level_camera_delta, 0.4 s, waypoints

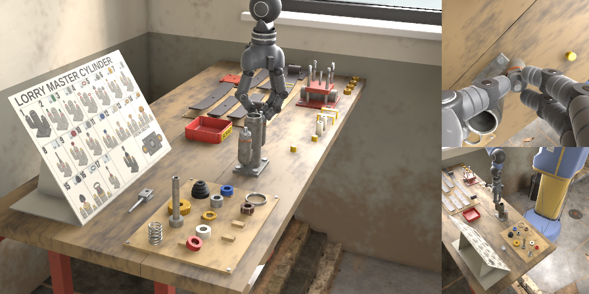R 111 495 1323, 1 100 1, 94 -1 35, 11, tips 0 -17 177, 15 16 178, -15 17 178. Base. Camera 629, 1 41 91, 100 -2 0

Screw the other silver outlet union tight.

R500501501501593501499t500500501i500500501m500498499 B500500500
